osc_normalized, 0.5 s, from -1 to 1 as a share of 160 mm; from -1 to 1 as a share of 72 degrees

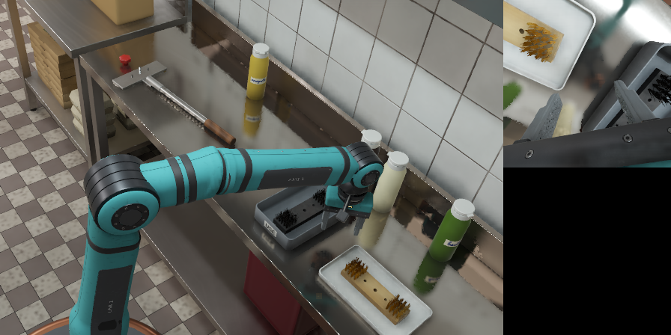R 694 30 94, 0 1 -100, -87 50 0, 72. Camera 38 -733 1210, 32 64 -70, 93 -36 10

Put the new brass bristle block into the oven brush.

[0.138, -0.739, -0.016, 0.000, 0.001, 0.521, -0.32]
